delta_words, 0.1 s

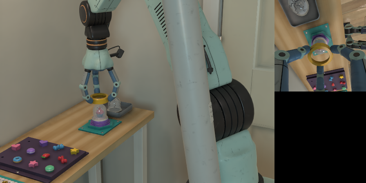R -119 481 1290, 0 100 0, 26 0 -97, 51, tips 0 -33 146, 29 17 146, -29 17 146. Base. Camera 581, 0 34 94, 100 1 0

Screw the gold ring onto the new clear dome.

R down 7 close 15t500514495i479489492m521489492 B500500500
